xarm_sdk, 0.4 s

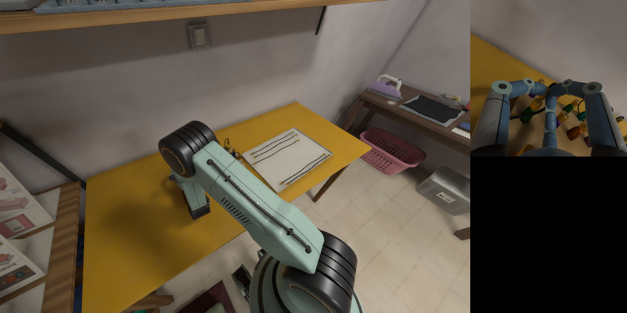R 580 119 108, 100 -9 -1, -9 -99 7, 4, tips 0 -12 130, 8 7 131, -4 7 130. Base. Head -34 49. Camera 38 166 713, 55 -37 -75, -56 -83 0
arm.set_servo_cartesian([580.1, 119.3, 108.0, 100.2, -86.0, 74.7])
arm.set_gripper_position(25)
arm.move_thumb(0.0, -12.1, 130.1)
arm.move_index(7.8, 6.5, 130.7)
arm.move_middle(-4.5, 6.8, 130.1)
base.move(0.0, 0.0, 0.0)
head.move(-34.1, 48.8)

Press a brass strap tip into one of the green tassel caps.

arm.set_servo_cartesian([579.0, 119.6, 104.4, 106.2, -86.6, 68.6])
arm.set_gripper_position(0)
arm.move_thumb(0.0, -0.1, 124.1)
arm.move_index(-5.3, -3.2, 118.7)
arm.move_middle(6.6, -4.2, 119.1)
base.move(-0.1, 0.1, 0.0)
head.move(-34.0, 48.8)
